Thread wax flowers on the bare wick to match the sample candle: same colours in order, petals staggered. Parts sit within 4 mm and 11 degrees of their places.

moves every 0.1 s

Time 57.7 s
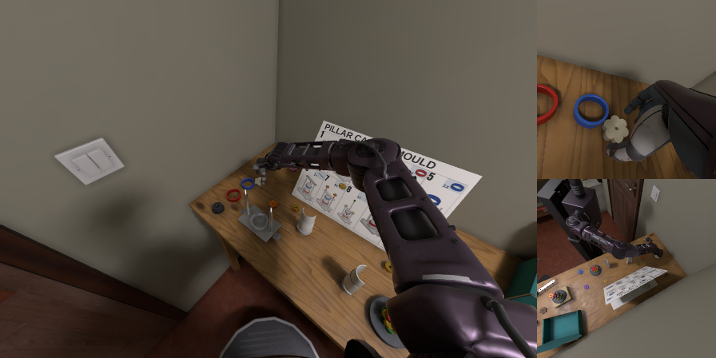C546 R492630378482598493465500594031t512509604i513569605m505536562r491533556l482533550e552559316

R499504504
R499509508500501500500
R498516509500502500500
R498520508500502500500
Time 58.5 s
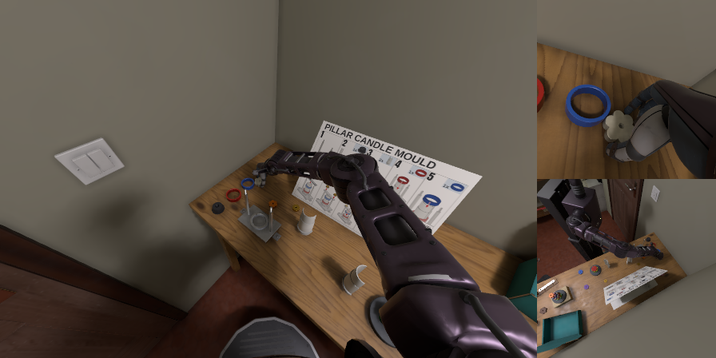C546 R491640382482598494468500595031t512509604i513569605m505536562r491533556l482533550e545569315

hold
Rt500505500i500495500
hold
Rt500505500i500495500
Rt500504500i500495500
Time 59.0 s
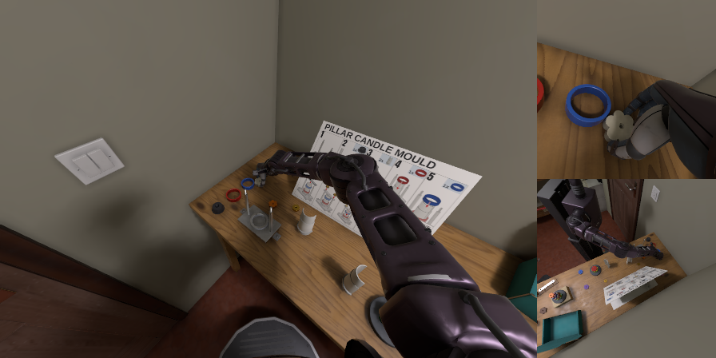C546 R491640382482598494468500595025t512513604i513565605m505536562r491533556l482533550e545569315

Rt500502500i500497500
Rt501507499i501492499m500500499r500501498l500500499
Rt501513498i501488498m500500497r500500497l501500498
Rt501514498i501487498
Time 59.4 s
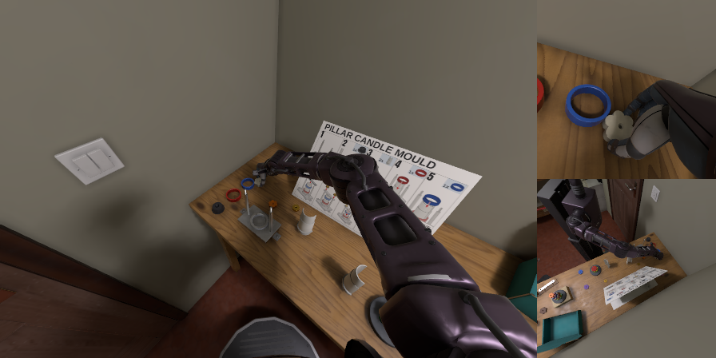C546 R491640382482598494468500595023t513514604i513562605m505536561r491534554l482533549e545569315

R499498499t500515497i501486497m500500497r500500498l501501498
R499489498500499500500m500500497r500500498l501500498
R499477496499497500500i502486497r500500498
R499463488499493500500m500500497r500500498l500500498
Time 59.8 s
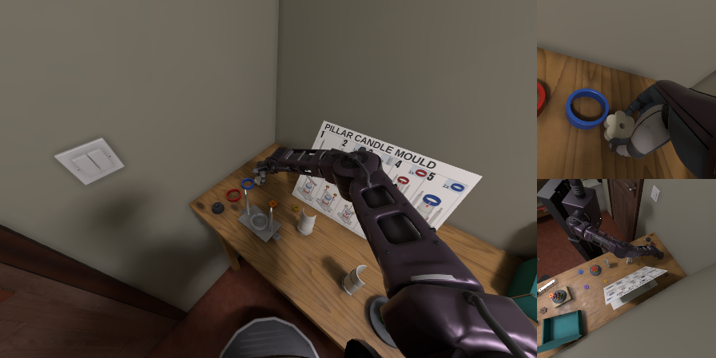C546 R491636382482598493466500594021t512516604i512562605m505537557r492534552l483533547e547566316

R498455479500489500500r500500498l500500498
R496452472500486500500e527463498
R495451468500485500500m500500498r500500498l500500498
R493453466500485500500
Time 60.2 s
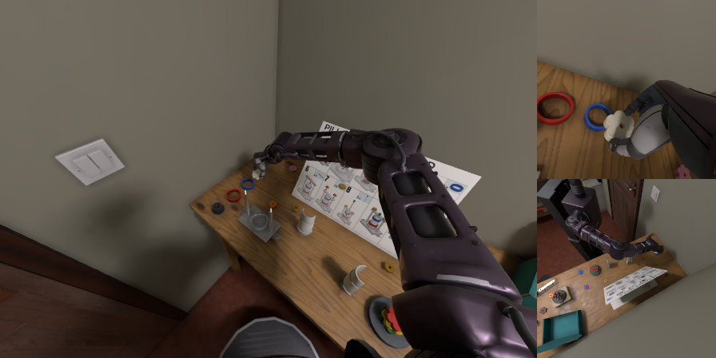C546 R490618372483598491451500587021t512516604i513562605m505537555r492533550l482533545e557552315

R492456466500486500500
R493465472499488500500t501513498m500501499r500501499l500501499
R494475480499491499500
R495487488
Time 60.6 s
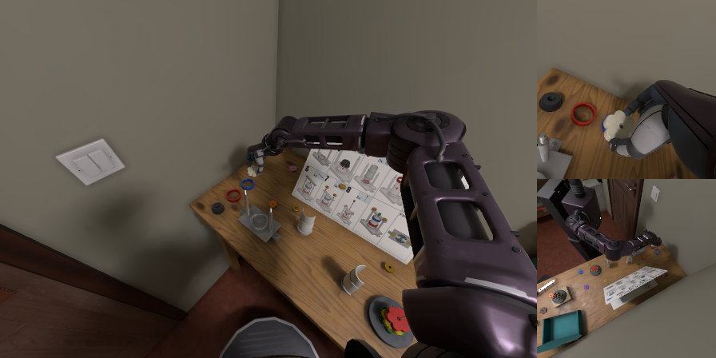C546 R488604361485598488437500578021t512516604i513562605m505537553r492534548l482534543e563544313

hold
Rm500500499r500501499l500501500
hold
hold
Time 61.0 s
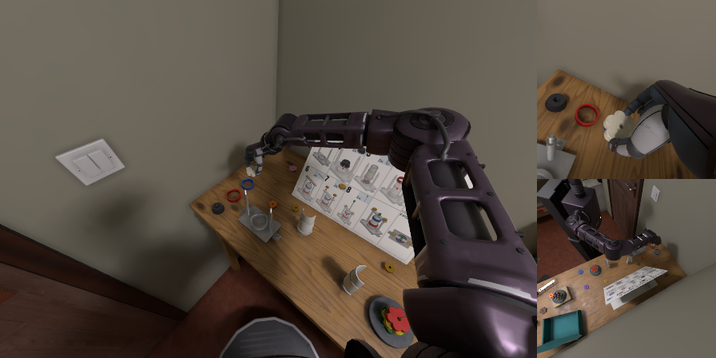C546 R487602360486598487436501577021t512516604i513562605m505537553r492535547l482535543e563543313

B498499498
B491495491
B481489480
B471484469
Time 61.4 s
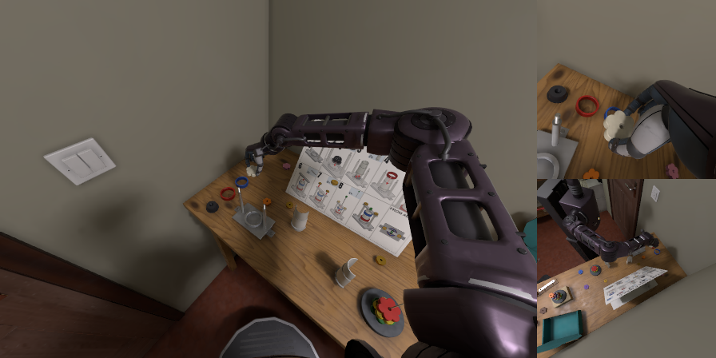C547 R488603359486598487436501577021t512516604i513562605m505537552r492535547l482535543e563543313

B462480460
B455477453
B449474447
B444471442
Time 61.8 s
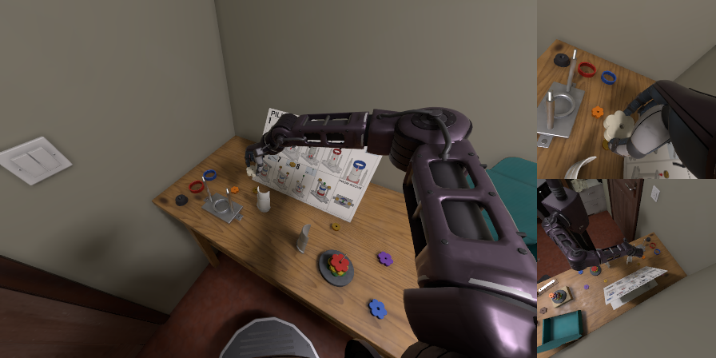C546 R488603360486598487436501577021t512516604i513562605m505537552r492535547l482535543e560543316

B442470440
B441471439
Rt502514498r499501499 B442472440
B446473444
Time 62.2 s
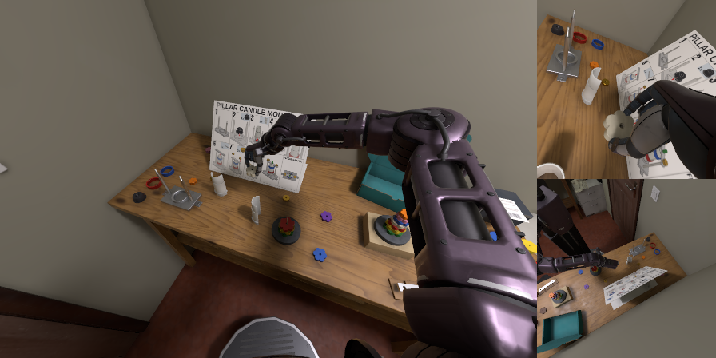C546 R487602360486598487436500577021t513516605i513562605m505537552r491536547l482535543e559543317

B451475449
B458478455
B465481463
B474486472
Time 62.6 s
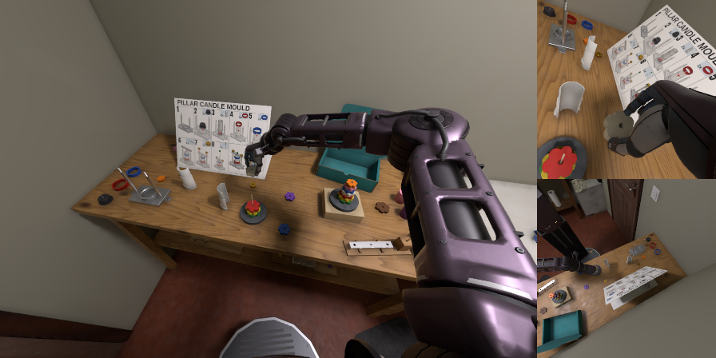C546 R487602361486598488436500577021t513516605i513562605m505537552r491536547l481535543e560543316

B483491482
B493496492
hold
hold
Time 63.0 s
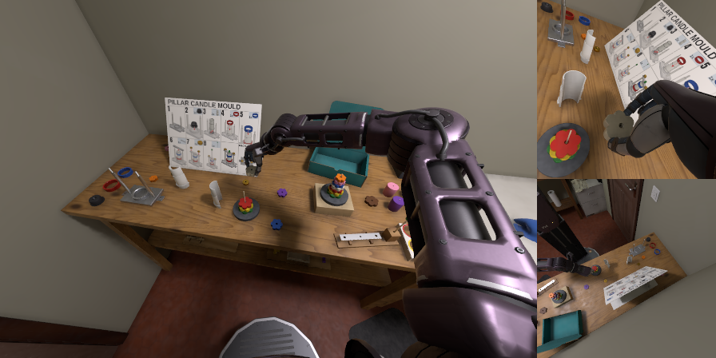C546 R487603360486598487436501577021t513516605i513562605m505537552r491536547l481535543e563543313

R496504495500498500500 B500500500
R492507485500495500500
R486513476500491500500
R482516473500489500500
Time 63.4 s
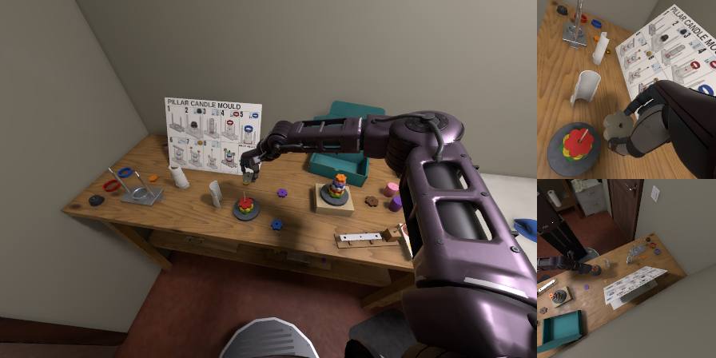C546 R483606354487598486430501571021t513516605i513562605m505537552r491536547l481535543e563545313

R483516476500490500500
R488511482500493500500
R494505489500496500500
hold
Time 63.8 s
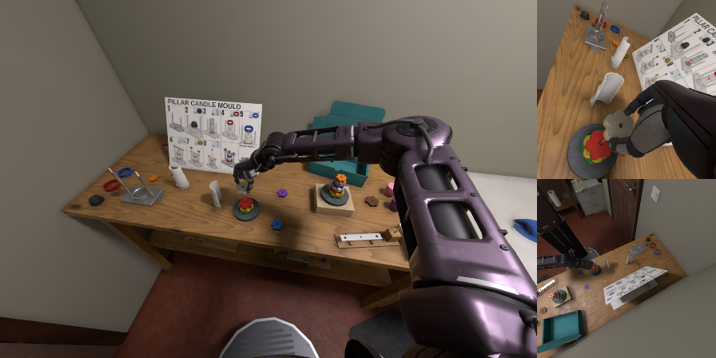C546 R480610348488598485424500565021t513516605i513562605m505537552r491536547l481535543e561547314

hold
hold
R499502499500499500500
R500504498500498500500
R500507498500498500500
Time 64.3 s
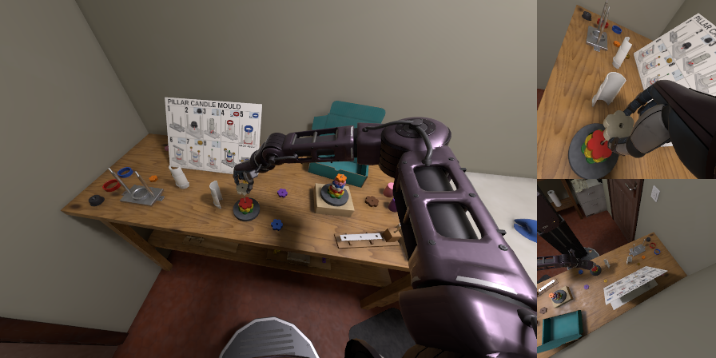C546 R480611348488598485423501563021t513516605i513562605m505537552r491536547l481535543e561548314

R500509498
R499513499
R499517499
R499524499
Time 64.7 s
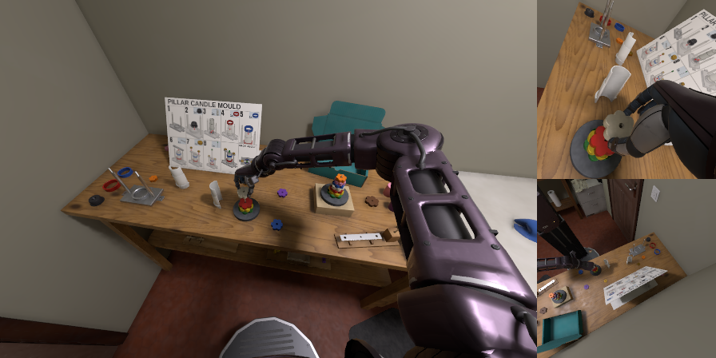C546 R480617348488598485422501563021t513516605i513562605m505537552r491536547l481535543e561551314

R499528499
R499526499t500514497
R499519499e495507501
R499510498e496502501
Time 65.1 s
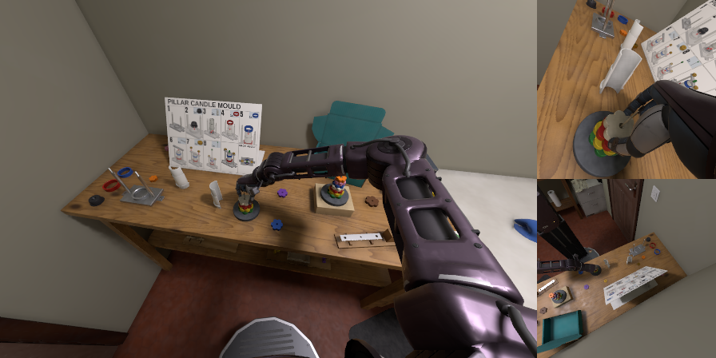C546 R480627348488598484422501563021t513516605i513562605m505537552r491536547l481535543e559557315

R499503499501500500500e500502500
Re500500500
hold
hold
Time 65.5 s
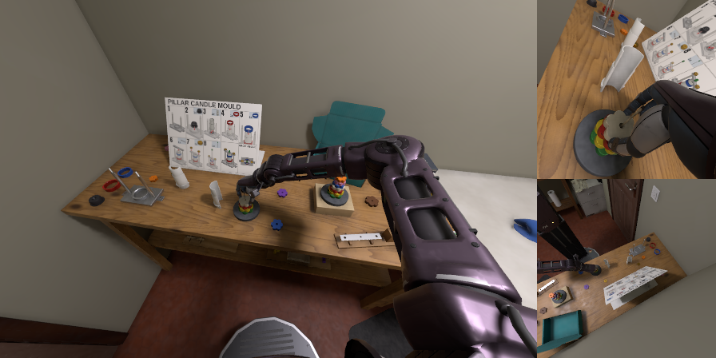C546 R480628348488598485422500563021t513516605i513562605m505537552r491536547l481535543e559557315

hold
Rt500507499i500493499
Rt500501500i500500501
Rt500498500i500502500
Rt500496500i500504500
Rt500495500i500504500
Ri500503500
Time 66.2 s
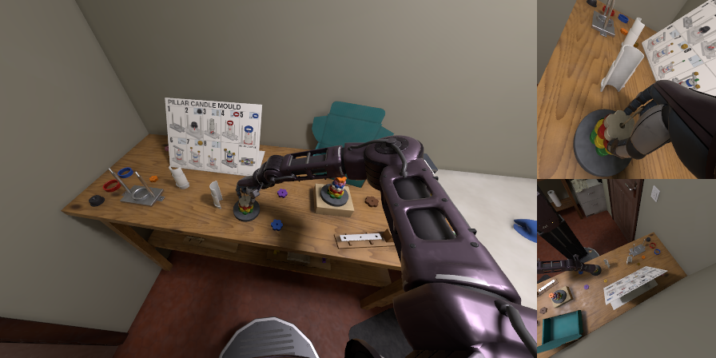C546 R480628348488598485422500563027t512512605i513566606m505537552r491536547l481535543e559557315

Rt500498500m500499504r500500501l500500502
Rm500500505r500498505l501498504
R499493499m500501506r500499504l500499503
R499483499t500501500m500500505r500499506l501498504
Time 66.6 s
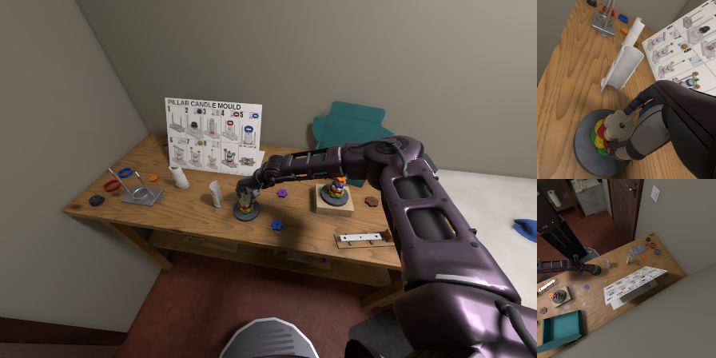C546 R480627348488598485422500563029t512511605i513567606m505537557r491535550l482534546e559557315

R499469499m500500504l501499503
R499456498m500499503r500499504
R506452494m500500502r500500502
R520458486501499499500l500500501
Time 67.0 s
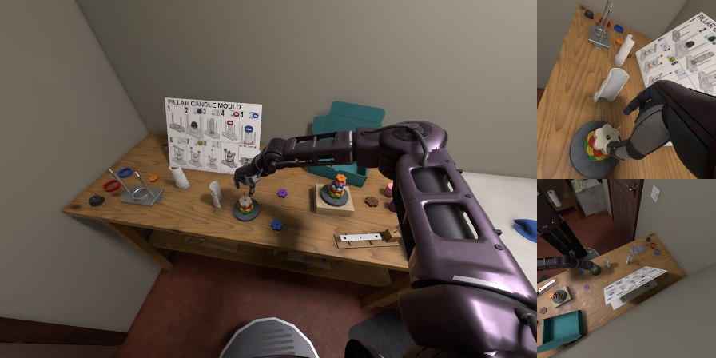C546 R481612347488598485422500563028t512511605i513567606m505537561r491534555l482533549e563548313

R532477479501498498500m500500501r500500501
R540500476501498498500
R540521476501498498500
R535534477501499499500
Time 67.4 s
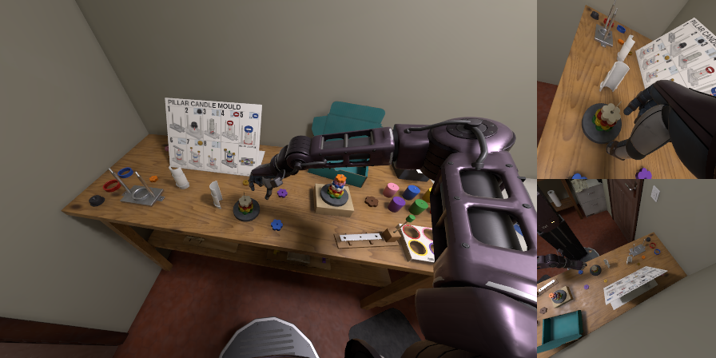C546 R496610339491599487421500561028t512511605i513567606m505537562r491534556l482533550e577545307

R530541477501499499500
R527543478502498498500e522521487
R523539480
R517530485501499499500
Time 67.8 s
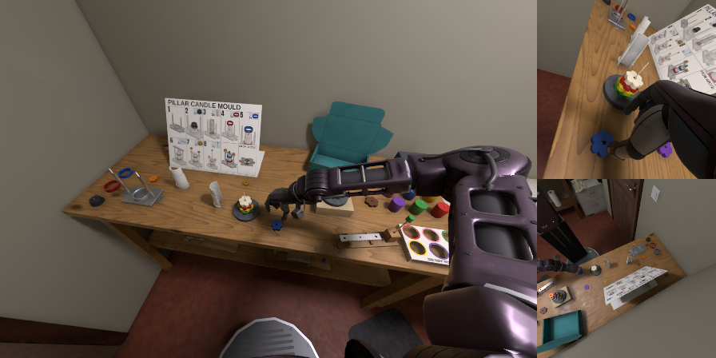C546 R507627331492599490420500560028t512511605i513567606m505537562r491534556l482533550e586554302

R510519490
R504508495
hold
hold
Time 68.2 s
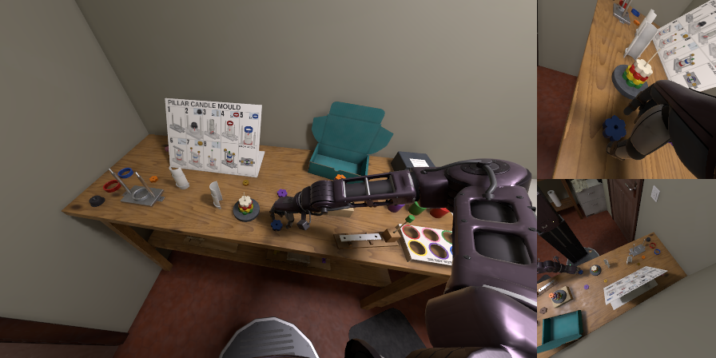C546 R510632328493599490420500559028t512511605i513567606m505537562r491534556l482533550e589558300

R496503503
R494508507
R492516508
R493521506501499499500
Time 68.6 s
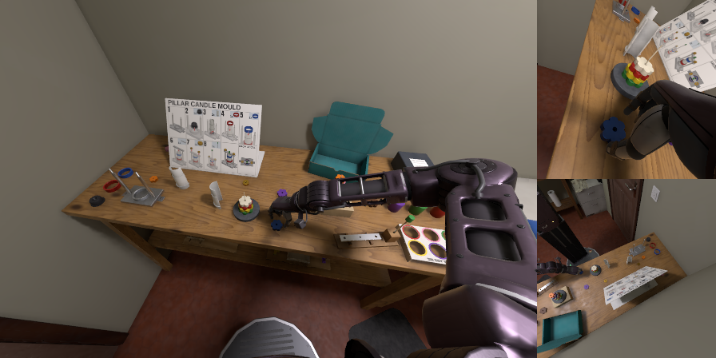C546 R508635331493599490420500559028t512511605i513567606m505537562r491534556l482533550e586560302

R496520503
R498514501
R499507499
hold
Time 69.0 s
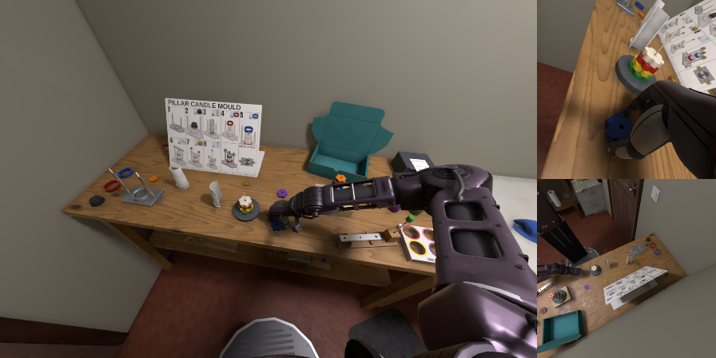C546 R508641331494599490419500559028t512511605i513567606m505537562r491534556l482533550e584564303

hold
hold
Rt500505500i500495500
hold
Rt500505500i500495500
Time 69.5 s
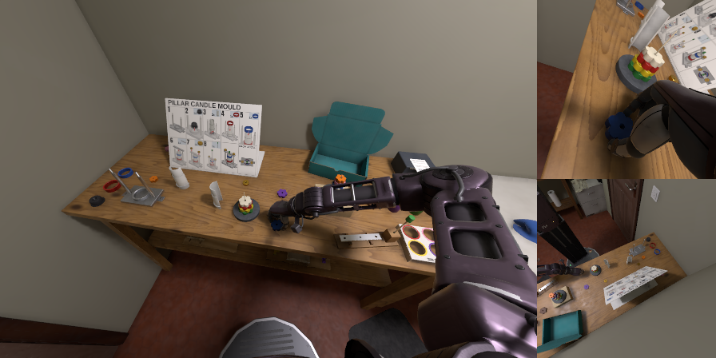C546 R508641331494599490419500559023t513515605i513563606m505537562r491534556l482533550e584564303

Rt500505500i500494500
Rt500505500i500493500
Rt500503499i500496499
Rt501508498i501491498m500500498r500500498l500500499
Rt501513497i501487496m500500497l501500498
R499495500500501500500t501514497i501486497r500500497
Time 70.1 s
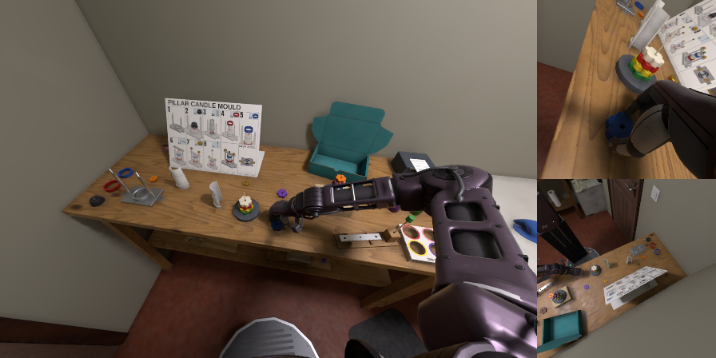C546 R508641331494599490419500559019t513517604i513560605m505537560r491534554l482533549e584564303

R499485500500502500500t501515497i502486497m500500497l501501498
R498471502500506500500m500500497r500500498l501500498
R496458504500511500500r500500498
R492451508500516500500m500500497r500500498l500500498e502480500
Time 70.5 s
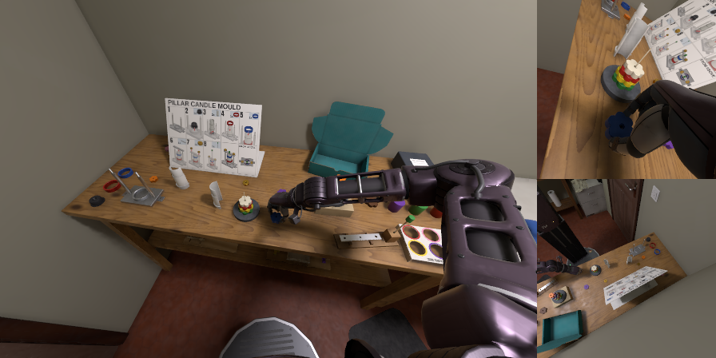C546 R507628333492599491426500567019t513517604i513560606m506537557r491534552l483533546e586560302

R485451512500517500500e494479506
R475456516500518500500m500500498r500500498l500500498e481482513
R465465519500518500500m500500498r500501498l500501498e470486519
R458477520500518500500e458490523
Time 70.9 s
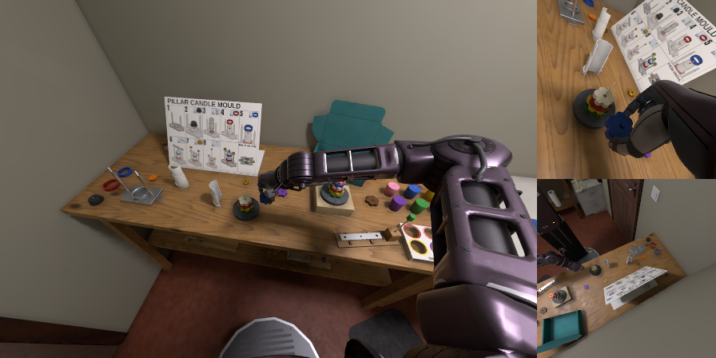C546 R496611340490599493445500584019t513517604i513560606m506537554r492534549l482534544e579551306

R454488521500517500500e452495523
R458496519501515500500m500501499r500501498l500501499e453501519
R467500514501511500500e463506513
R480501508501507500500e477504507
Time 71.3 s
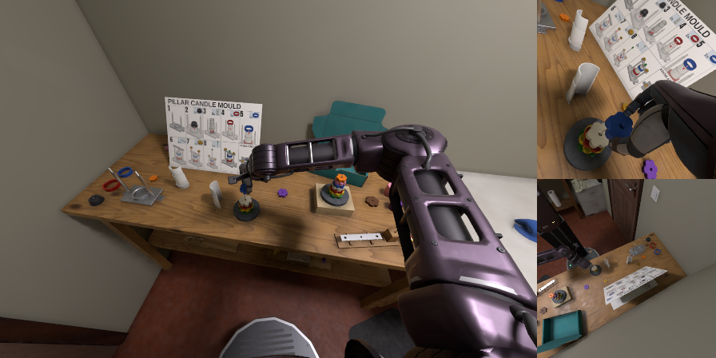C546 R481610347489599495462501592019t513517604i513560606m506538553r492535547l482535543e562551314

R491501503
hold
hold
hold
hold
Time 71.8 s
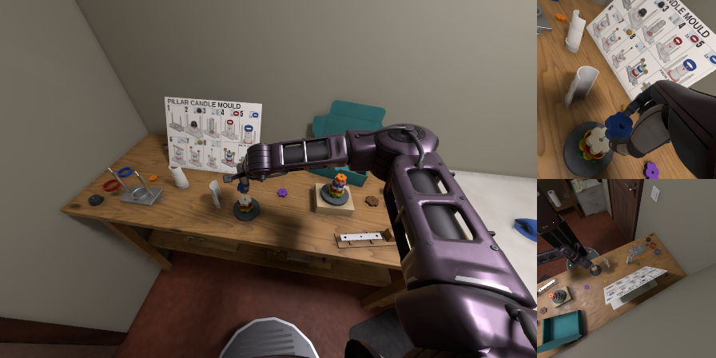C546 R480609348489599496463500593019t513517604i513560606m506538553r492535547l482535543e559551315

hold
R499503498500501500500
R499506497
R499508498
R499509499
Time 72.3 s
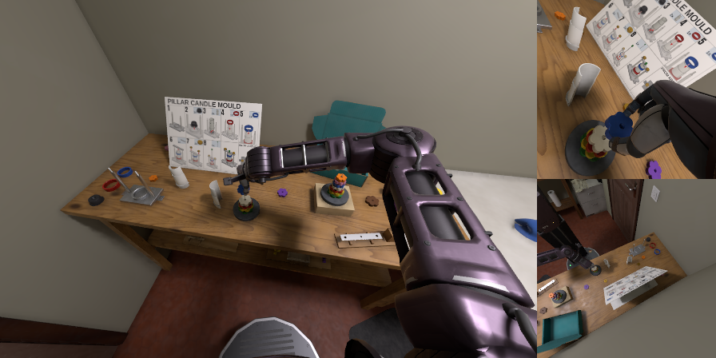C546 R480612347489599496464500593019t513517604i513560606m506538553r492535547l482535543e559552315

R499511499
R499514498
R499519499
R499523499
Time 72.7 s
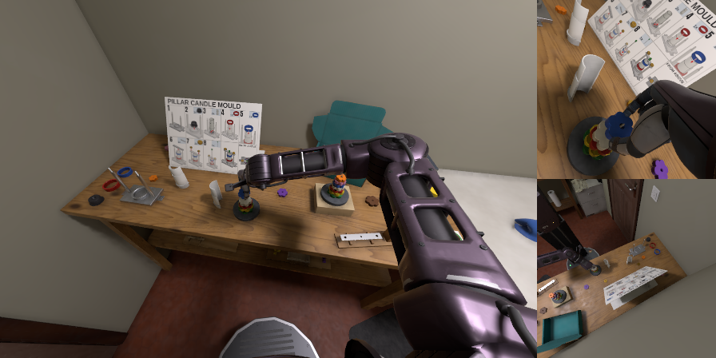C546 R480618347489599496464500593019t513517604i513560606m506538553r492535547l482535543e558556315

R499521499
R499515499
R499508499
hold
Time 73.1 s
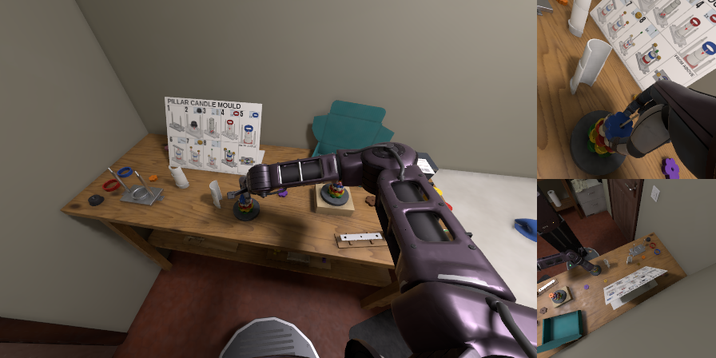C546 R480624348489599496464500593019t513517604i513560606m506538553r492535547l482535543e557561315

hold
Rt502511498i501489497r500501500
Rt500504499i500496499r500501500
Rt500499500i500501500r500499500
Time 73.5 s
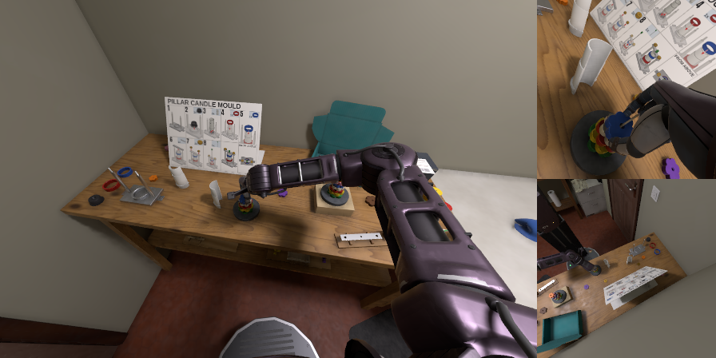C546 R480624347489599496464500593021t513516604i513561605m506538553r492535547l482535543e557561315

Rt500497500i500503500r500499500
Rt500495500i501504500
Rt500496500i500504500
Rt500498500m500499502r500500501l500500501
Rm500499505r500500503l500499503
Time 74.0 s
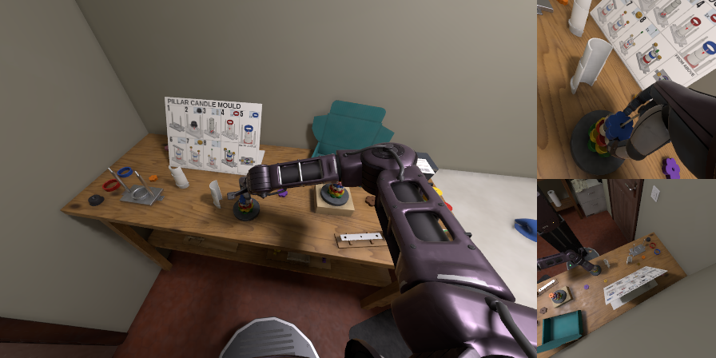C546 R480624347489599496464500593027t513512604i513565605m506537554r492535548l482535543e557561315

R499498499m500499506r500499503
R499492499m500499506r500499506l501499505
R499484499m500500504r500499504
R499472499m500500503r500500504l500500502
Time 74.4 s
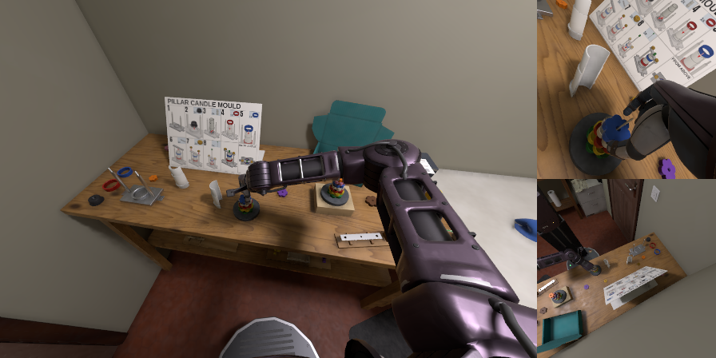C546 R480620347489599496464500593026t513512604i513566605m506536561r492534554l482533548e558559315

R498463500500500499500r500500502l500500501
R495460502501501496500l500500501
R493464505503503492500
R493473507503503491500
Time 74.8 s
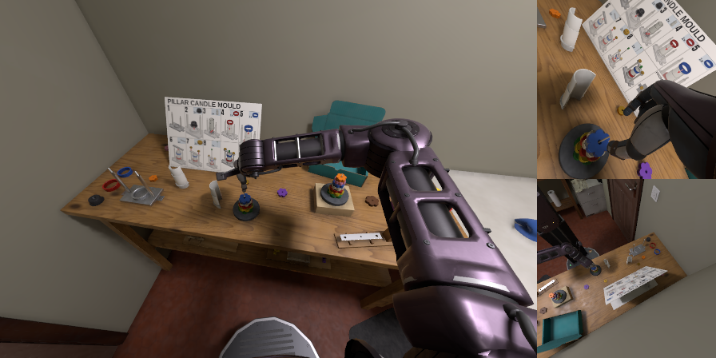C546 R479606349496600498467500594026t513512604i513566605m506536562r492534555l482533549e555549315

R495482507502503493500l500499501
R498491505
hold
hold
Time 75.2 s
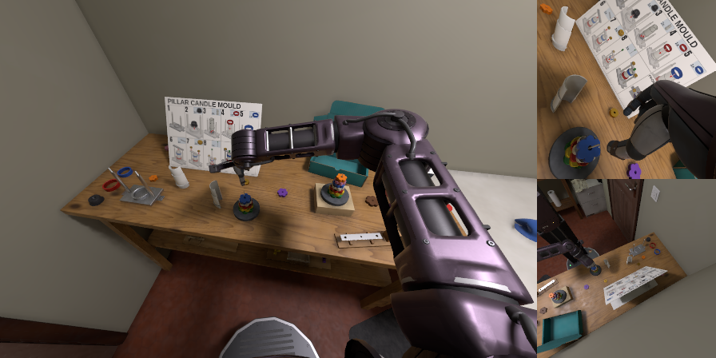C546 R478602351500600499468501595026t513512604i513566605m506536562r492534555l482533550e552545316

hold
hold
B501501500
R499499499 B504506500
B508513500
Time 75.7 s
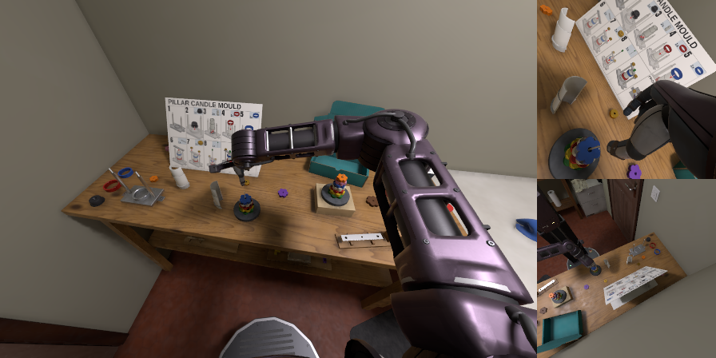C546 R478602351500600499468500595026t513512604i513566605m506536562r492534555l482533550e551545316

B513520500
B517526500
B521532500
B525538499
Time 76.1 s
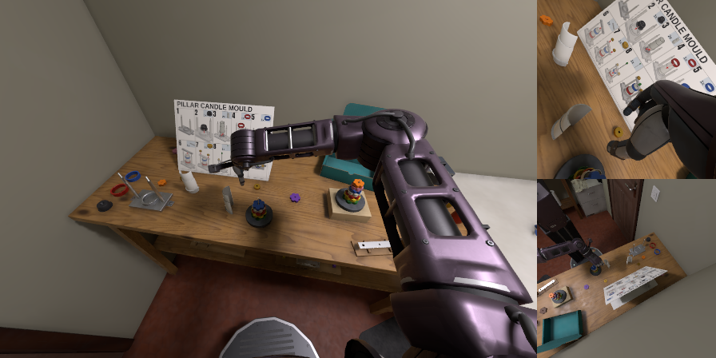C546 R478602351500600499468500595026t513512604i513566605m506536562r492534555l482533550e553545315

B528544499
B530547500
B534551500
R499500499 B536554500
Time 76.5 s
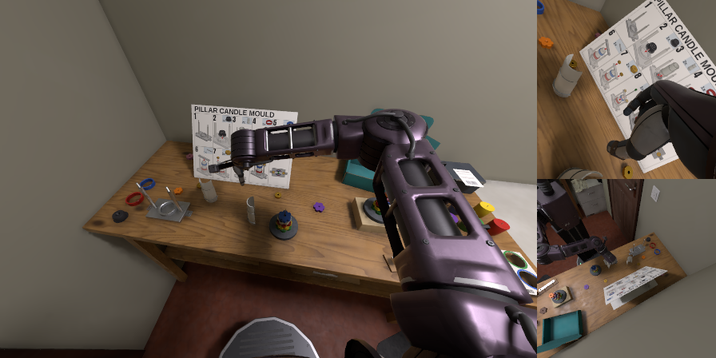C546 R478602351500600499468500595026t513512604i513566605m506536562r492534555l482533550e554545314

B537557500
B537558500
B538559500
B538558500
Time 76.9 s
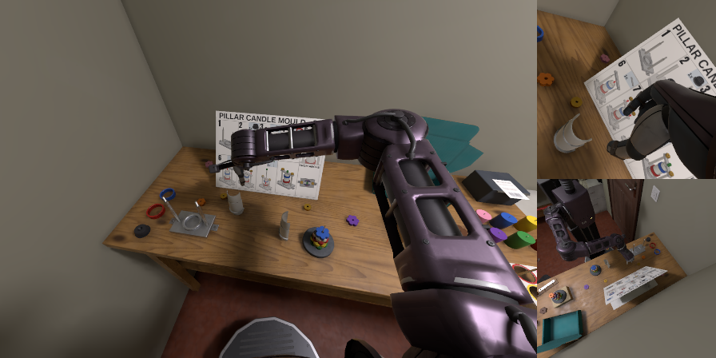C546 R478602351500600499468501595026t513512604i513566605m506536562r492534555l482533550e555545314

B538557500
B537556500
B536554500
B533551500
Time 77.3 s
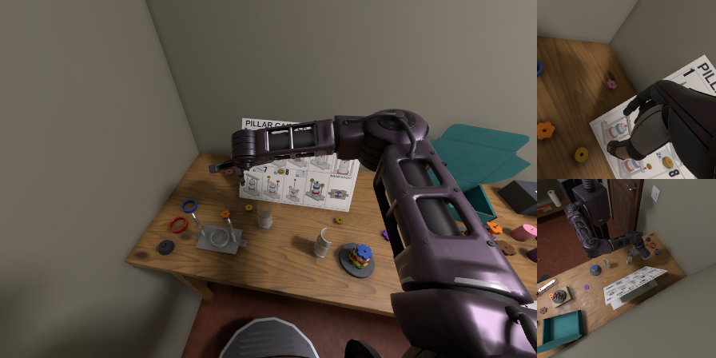C546 R478602351500600499468501595026t513512604i513566605m506536562r492534555l482533550e555545314

B530547499
B527542499
B524537500
B520531500
